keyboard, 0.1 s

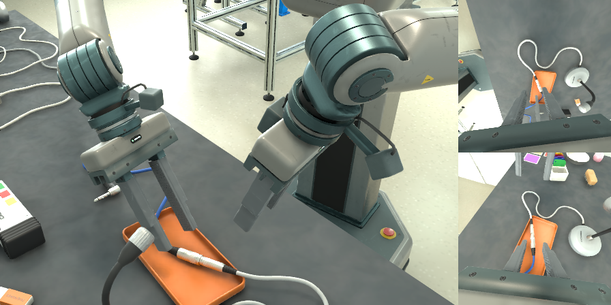R -80 554 547, 42 84 -35, -63 -1 -78, 42. L 35 451 487, -29 93 23, -62 0 -79, 41. Camera 608, 0 60 80, 100 0 0

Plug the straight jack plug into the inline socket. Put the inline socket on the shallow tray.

R> a5 r13 w4
